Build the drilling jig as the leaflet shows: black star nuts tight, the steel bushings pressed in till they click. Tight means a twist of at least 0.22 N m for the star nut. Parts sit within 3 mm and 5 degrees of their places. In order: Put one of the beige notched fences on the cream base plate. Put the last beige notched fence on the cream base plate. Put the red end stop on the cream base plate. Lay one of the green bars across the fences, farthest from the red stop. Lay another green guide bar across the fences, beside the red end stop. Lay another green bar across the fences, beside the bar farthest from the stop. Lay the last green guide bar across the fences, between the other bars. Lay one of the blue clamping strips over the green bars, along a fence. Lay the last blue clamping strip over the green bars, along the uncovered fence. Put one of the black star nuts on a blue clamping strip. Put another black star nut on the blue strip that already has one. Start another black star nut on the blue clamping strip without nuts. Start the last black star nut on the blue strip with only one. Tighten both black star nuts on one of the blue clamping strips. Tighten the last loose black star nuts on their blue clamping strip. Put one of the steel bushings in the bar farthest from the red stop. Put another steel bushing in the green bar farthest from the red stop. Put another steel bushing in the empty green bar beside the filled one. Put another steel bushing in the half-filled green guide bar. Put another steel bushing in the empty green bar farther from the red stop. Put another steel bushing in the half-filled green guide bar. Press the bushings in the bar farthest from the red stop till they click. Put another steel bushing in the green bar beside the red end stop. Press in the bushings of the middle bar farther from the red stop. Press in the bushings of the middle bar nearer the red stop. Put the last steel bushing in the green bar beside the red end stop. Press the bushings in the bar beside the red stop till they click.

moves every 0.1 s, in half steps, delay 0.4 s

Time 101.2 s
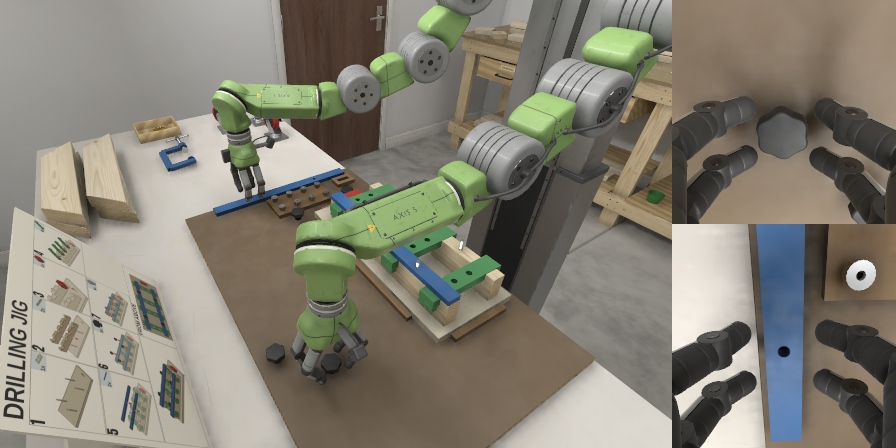C538 R438642475501600500552500415040t519472646i518528646m482528647r482472646e514577489 L496646344500600500414500449036t519526647i518474646m482474646r482526646e563570382

R503498502t500503500i500497500m500497500r500502500
R518494509t500508500i500492500m500492500r500508500
R535490519t500512500i500488500m500488500r500511500
R553484532t500512500i500488500m500488500r500511500
R567482540t500510500i500489500m500489500r500511500
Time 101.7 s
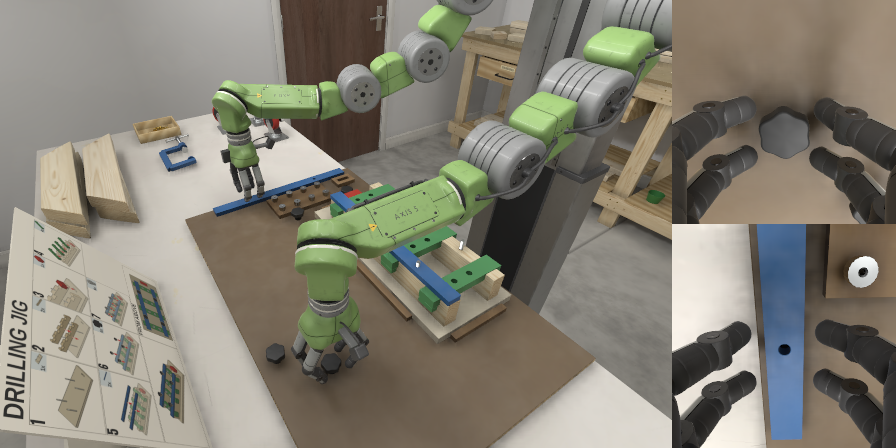C538 R438642475501600500552500415039t519473646i518527646m482528647r482473646e515577489 L496646344500600500414500449036t519526647i518474646m482474646r482526646e563570382

R572480543500500500500t500508497i500489496m500488496r500511496
R568482539t500501500i500499500m500498500r500501500
R551486531t500501500i500498500m500498500r500502500
R536492522t500511496i500484493m500485493r500515494
R519496511t500500501i500500501m500500501r500500501
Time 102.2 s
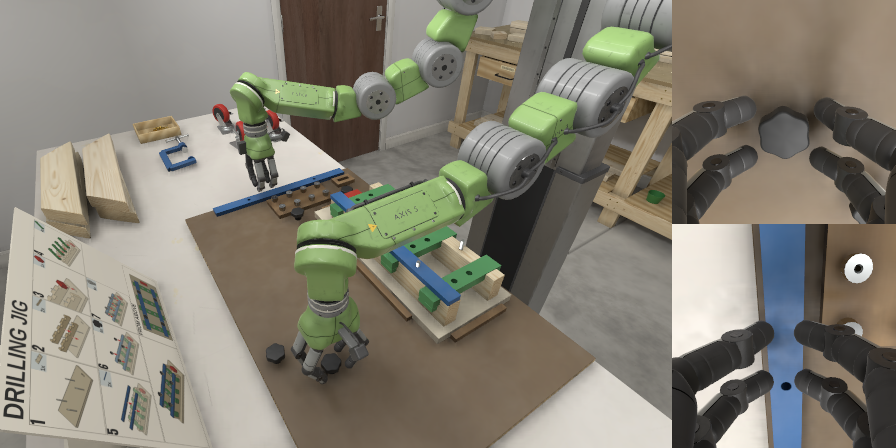C538 R451639483499600500552500415006t519489646i518511646m482511646r482488646e528585494 L496646344500600500414500449036t519526647i518474646m482474646r482526646e563570382

Rt500503499i500495498m500495498r500505498
Rt500497502i500505503m500505503r500496503
Rt500498501r500498502
R504502500i500504502
R504516500m500502500r500499500e503498499 Le497498498
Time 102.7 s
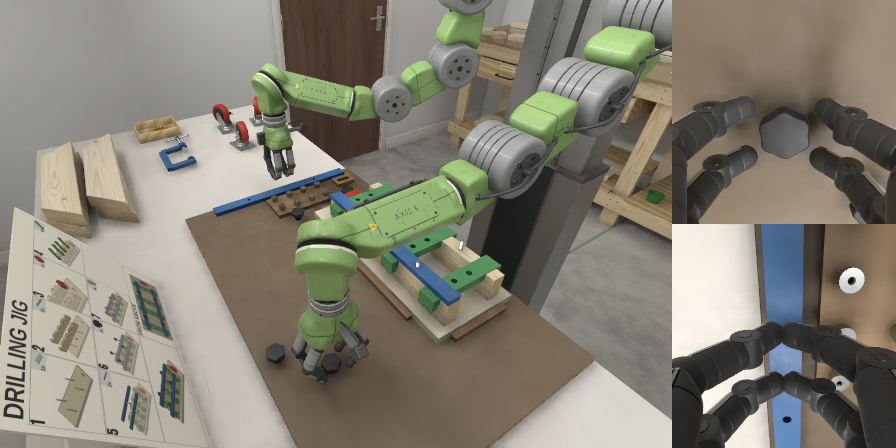C538 R459637488500600500552500415000t519492646i518507645m482507645r482492645e536587496 L496646344500600500414500449036t519526647i518474646m482474646r482526646e563570381

R506532501
R506538501
R504534500
R503526499
R503518499
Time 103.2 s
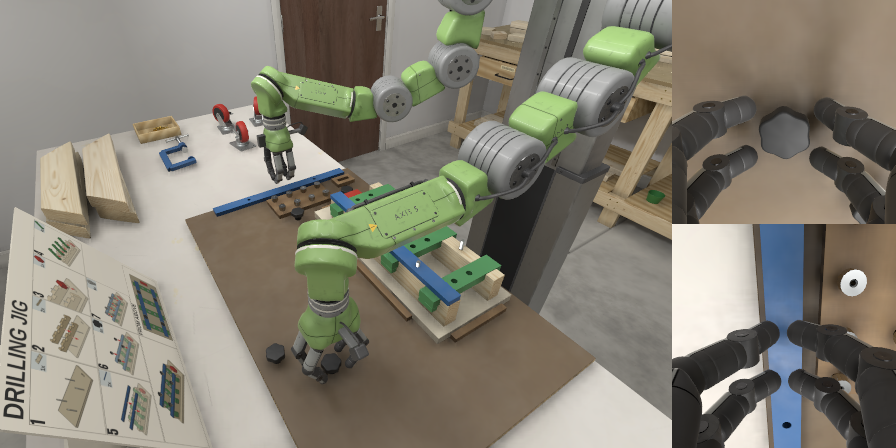C538 R460640488500600500552500415005t519490647i518510647m482510647r482490647e536587496 L496646344500600500414500449036t519526647i518474646m482474646r482526646e563570382

R504508500
R504508500500502500500
R498508499
R494508494500500500500t500499500
R489508491
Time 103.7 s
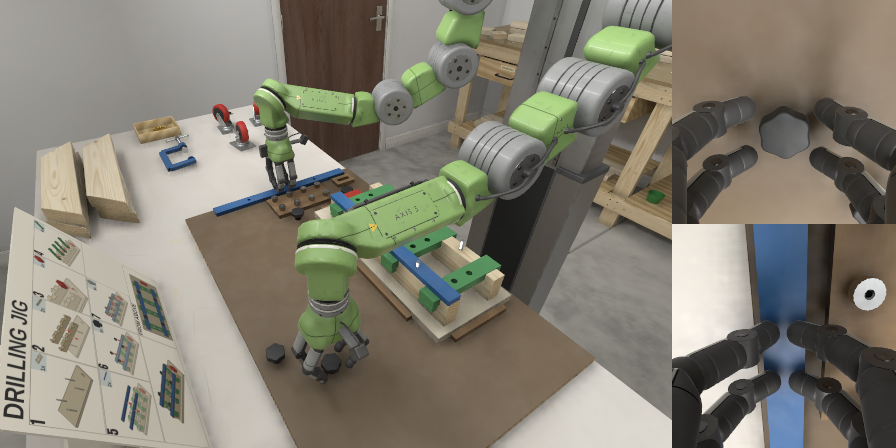C538 R460646488500600500552500415004t519490646i518510646m482511646r482490646e537589496 L496645344500600500414500449036t519526647i518474646m482474646r482526646e563570382

R489506491i500502501m500500501r500499501
R488506493t499499501
R488506493t499499501i500503501m500501501
R488506493i500503501m500502501
R491506492t500498501i500503501r500498501
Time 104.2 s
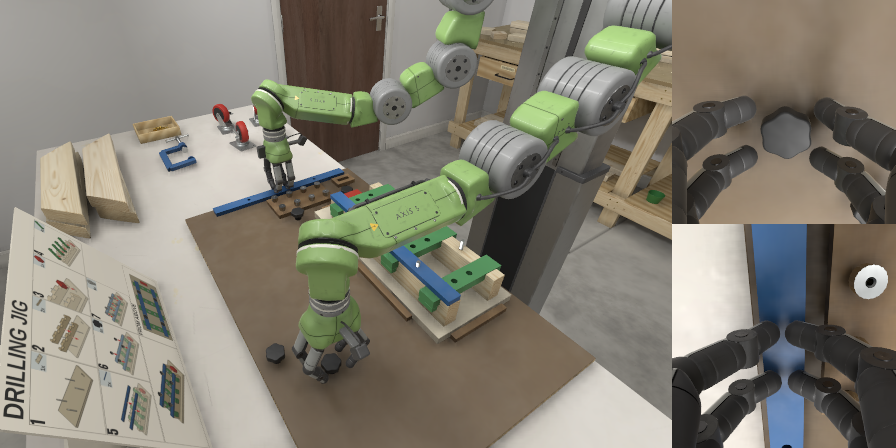C538 R458646487500600500552500414003t519490646i518509646m482510646r482490646e534588496 L496645344500600500414500449036t519526647i518474646m482474646r482526646e563570381

R494506494
Rm500503501
R500500500i500503501
R503494499t500498501r500497501
R503488499i500502501
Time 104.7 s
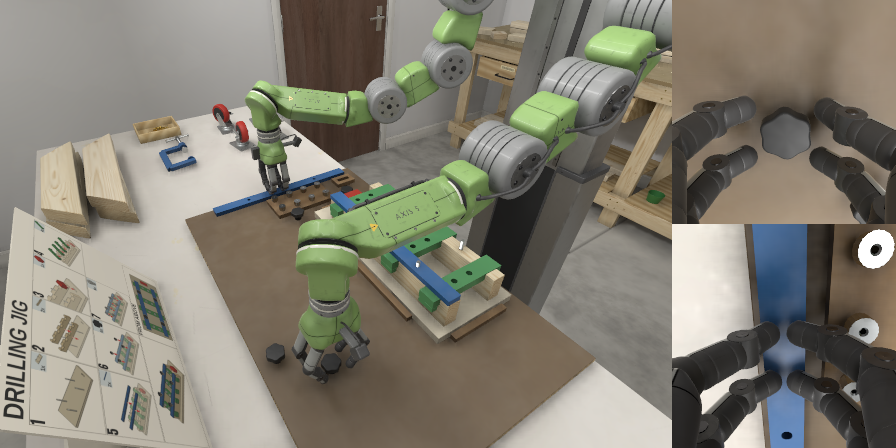C538 R455646485500600500552500414004t518490646i518510646m482509646r482490646e531587495 L496645344500600500414500449036t519526647i518474646m482474646r482526646e563570382

R503482502i500499500m500500501r500499500
R503486502t500501500m500499500r500501500
hold
Rt500501499m500499499
hold
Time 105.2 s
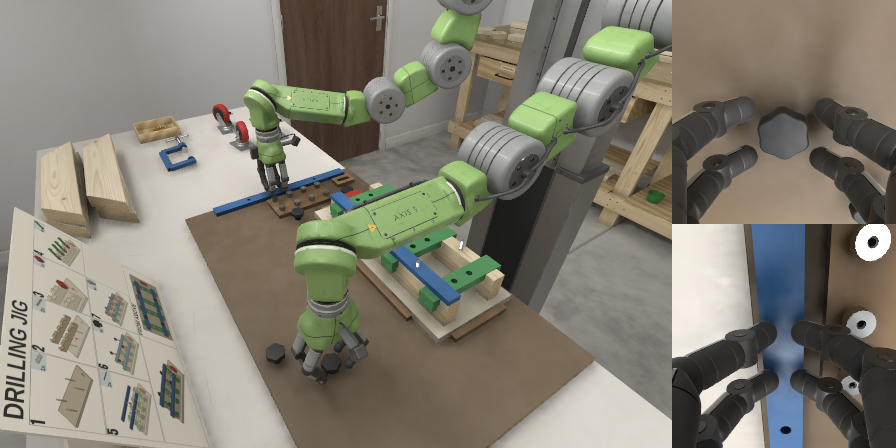C538 R454644485500600500552500415008t518488647i518512647m482512647r482488647e531586495 L496646344500600500414500449036t519526647i518474646m482474646r482526646e563570382

hold
hold
R499480497t500494500i500505499m500506500r500495499
R492466493t500489500i500511499m500511500r500489499
R470470480t500484500i500516500m500516500r500484500
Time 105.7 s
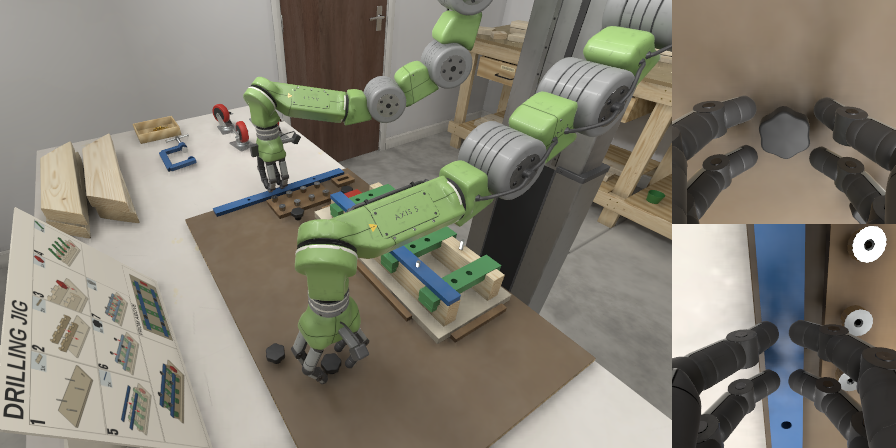C538 R454643485500600500552500415006t518489646i518511647m482510647r482489647e531586495 L496646344500600500414500449036t519526647i518474646m482474646r482526646e563570382

R450488467m500513500r500487500
R435498461
R437506462
R456512471
R479518485
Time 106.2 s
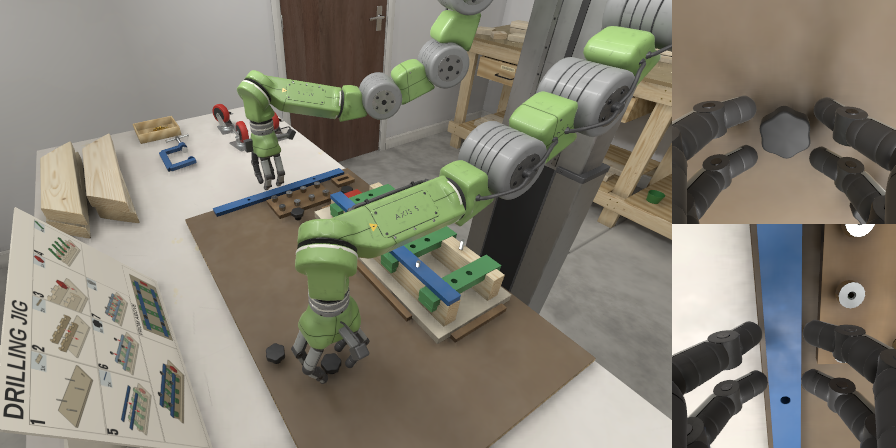C538 R448639481500600500552500415034t518474646i518525647m482524647r482476647e525582493 L496645344500600500414500449036t519526647i518474646m482474646r482526646e563570382

R496512495
hold
hold
hold
R517496510t500502500i500497500m500497500r500502500
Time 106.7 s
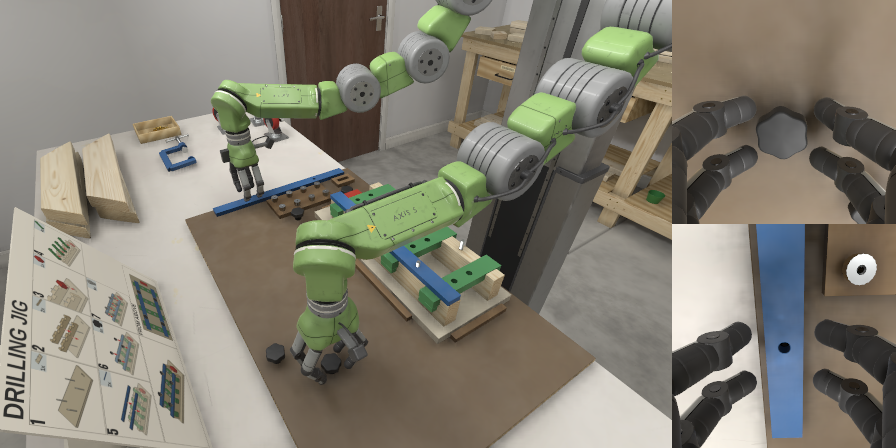C538 R438642475501600500552500415039t518472646i518527647m482528647r482473646e514577489 L496646344500600500414500449036t519526647i518474646m482474646r482526646e563570382

R534490521t500508500i500492500m500492500r500508500
R556486531t500511500i500488500m500488500r500511500
R569480541t500511500i500488500m500488500r500511500
R574480544t500510500i500489500m500489500r500511500
R570482542t500507498i500488496m500489496r500511497
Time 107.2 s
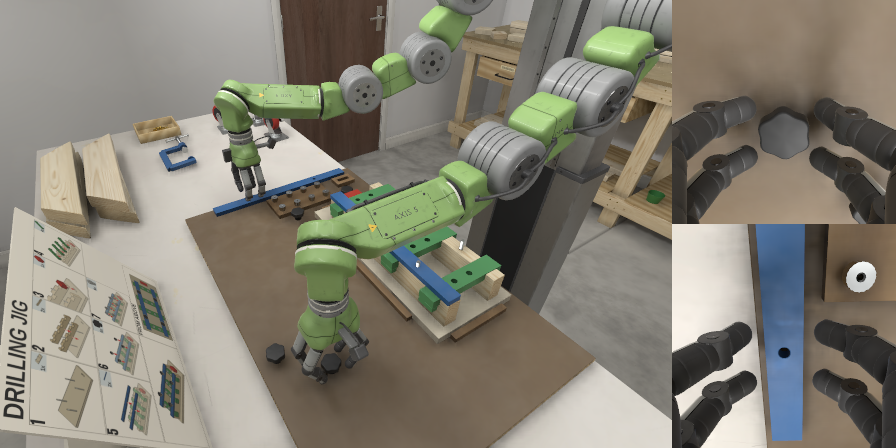C538 R441642477500600500552500415034t518475646i518525647m482525647r482475646e518579490 L496646344500600500414500449036t519526647i518474646m482474646r482526646e563570382

R555488533t500501500i500498500m500498500r500501500
R539492521t500501499i500497499m500498499r500502499
R519494511t500511495i500484493m500484493r500516493
Rt500500501i500501501m500500501r500500501
Rt500502500i500496499m500496499r500504499
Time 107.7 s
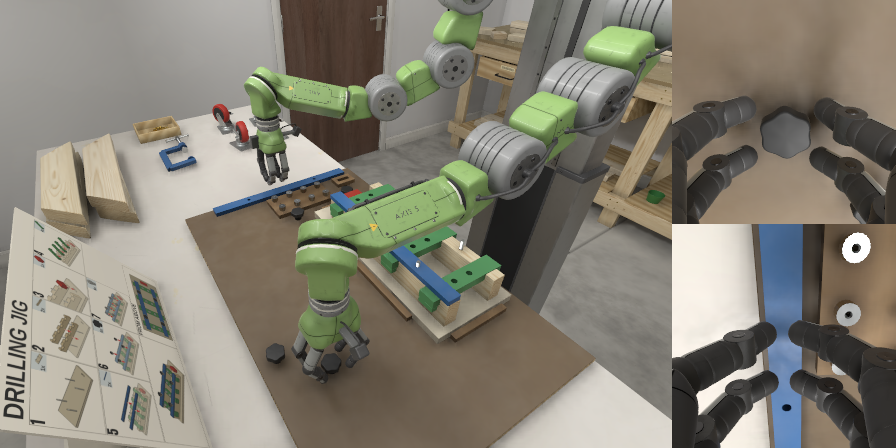C538 R458637487499600500552500414004t518489645i518509645m482509645r482490645e534586496 L496645345500600500414500449036t519526647i518474646m482474646r482526646e563570382

Rt500499501i500501501m500500501r500499501
R504502500r500501500
R504516500t500498502i500505502m500504502r500497502
R504532500t500499501
R502538501
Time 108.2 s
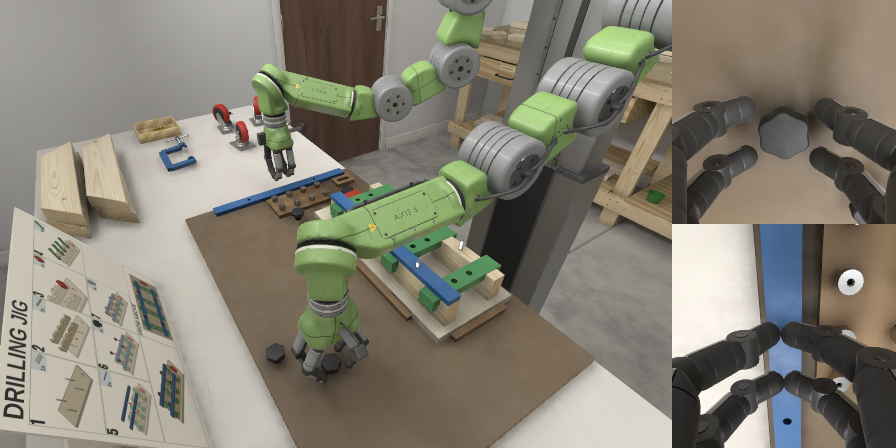C538 R460637488500600500552500414000t518491645i518505645m482506645r482492645e536586496 L496646344500600500414500449036t519526647i518474646m482474646r482526646e563570382

R502534501
R503526502
R504516500
R504508500
R503508499
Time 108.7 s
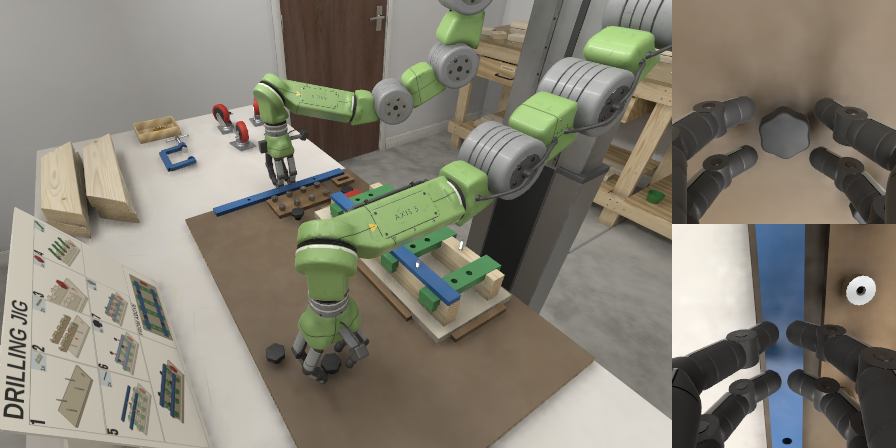C538 R460644488500600500552500414004t518490646i518510647m482510647r482490647e537589496 L496646344500600500414500449036t519526647i518474646m482474646r482526646e563570382

R499508497
R492508493m500501500
R489508491
R489508491t500499501i500502501m500502501
R489508491r500498501
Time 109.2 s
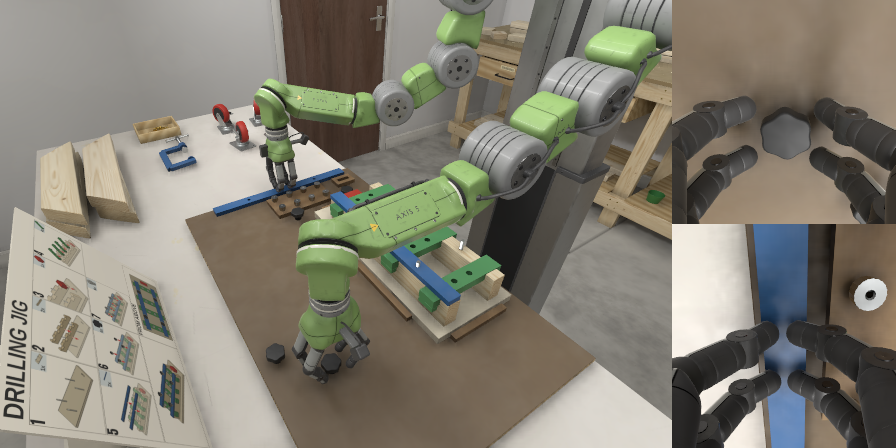C538 R460646488499600500552501414004t518490646i518510646m482510646r482490646e536589496 L496645344500600500414500449036t519526647i518474646m482474646r482526646e563570382

R489506491i500503501
R489508491t500498501
R491508492498498499500i500503501m500503501r500497501
R496508495t500498501
R498506499t499497501
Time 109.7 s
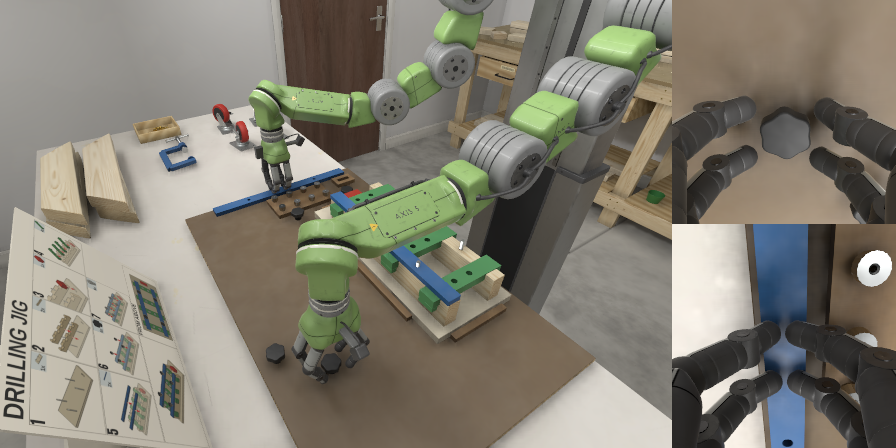C538 R456646486500600500552500414003t519491646i518509646m482510646r482491646e533588495 L496645344500600500414500449036t519526647i518474646m482474646r482526646e563570381

R500500500500500500500
R503494499i500502501
R503488499i500502501m500502501
R502482501i500499500m500500501r500499500
Rt500501500m500499500r500501500
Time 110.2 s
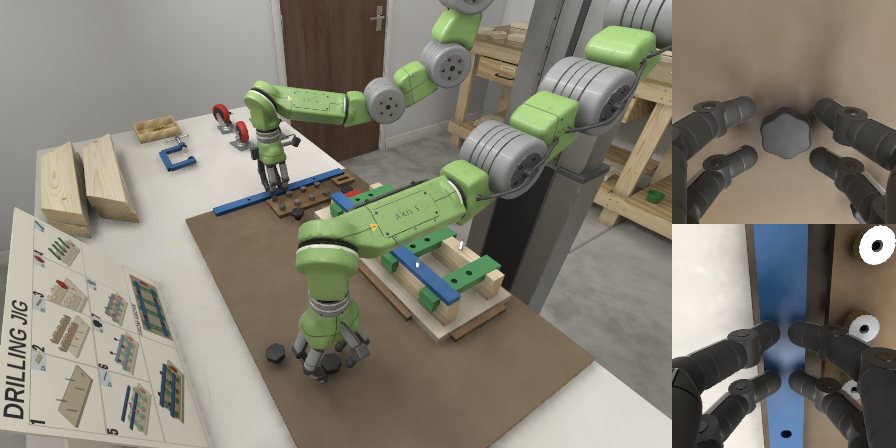C538 R454646485500600500552500415005t518490646i518511646m482511646r482490646e531587495 L496646344500600500414500449036t519526647i518474646m482474646r482526646e563570381

Rm500498499
R504498500
hold
R501496498t500498500i500502500m500502500r500498500
R499482497t500492499i500508499m500508500r500492499
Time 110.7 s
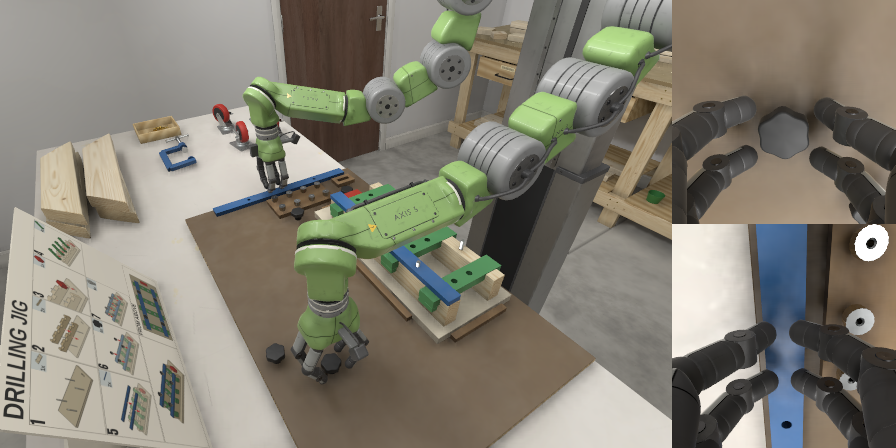C538 R454643485500600500552500415007t518489647i518511647m482512647r482488647e531587495 L496646344500600500414500449036t519526647i518474646m482474646r482526646e563570382

R494468494t501487499i500513499m500513500r500487499
R474472482t500486500i500515500m500515500r500485500
R451488468t500490500
R441504462
R442512465
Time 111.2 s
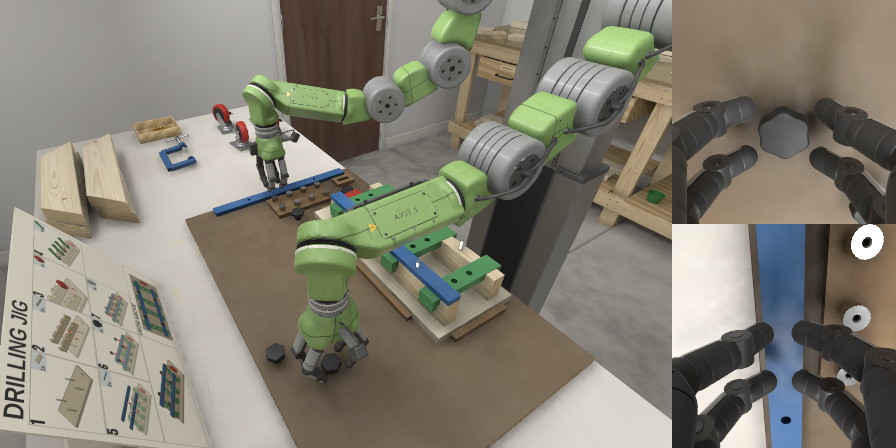C538 R454640484500600500552500415019t518482646i518517646m482517646r482483646e530585495 L496646344500600500414500449036t519526647i518474646m482474646r482526646e563570382

R455514473
R472512481
R491506492
R501500498
hold
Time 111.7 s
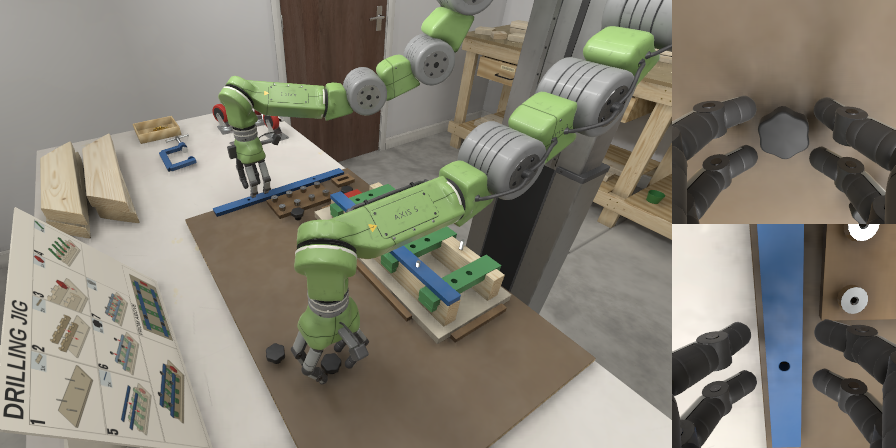C538 R440641476501600500552500415040t518472646i518528647m482528647r482472647e516578490 L496646344500600500414500449036t519526647i518474646m482474646r482526646e563570382

hold
R505512503499496502500
R510524506499494502500
R511530504
R506524501
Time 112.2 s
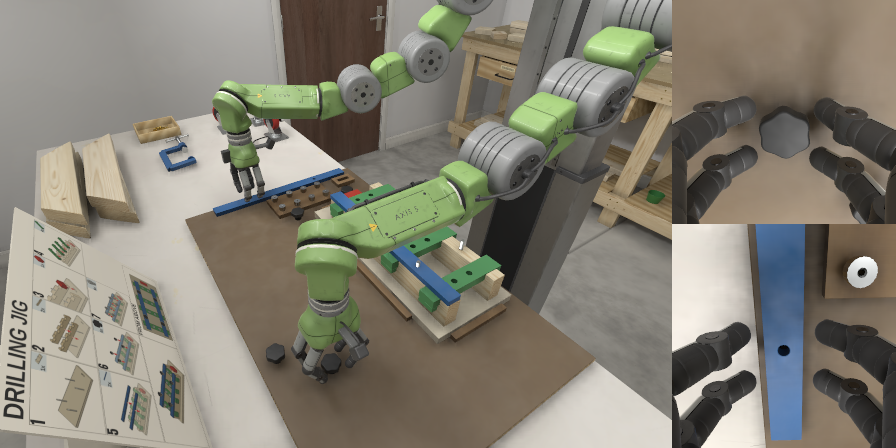C538 R438642475500600500552500415040t518472646i518528647m482528647r482472647e515577489 L496646344500600500414500449036t519526647i518474646m482474646r482526646e563570382

R504514500
hold
hold
R503498499502504501500t500502500i500497500m500497500r500503500
R503498499500506500500t500508500i500492500m500492500r500509500
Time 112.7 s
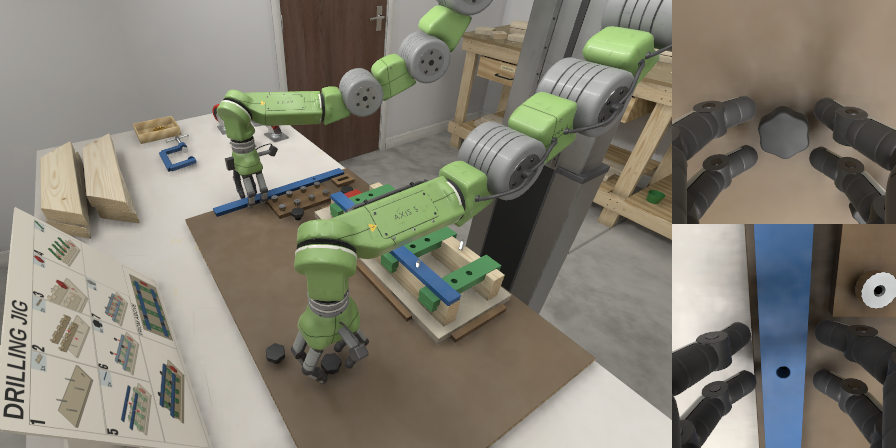C538 R439649476500600499555500416040t518472646i518528647m482528647r482472647e516580490 L496646344500600500414500449036t519526647i518474646m482474646r482526646e563570382

R504498500500504500500t500512500i500488500m500488500r500512500
R503498502t500512500i500488500m500489500r500511500
Rt500507498i500488496m500488496r500512496
Rt500518491i500471486m500471486r500529486
Rt500529483i500458473m500457473r500542473
Rt500530483i500458474m500458473r500543473
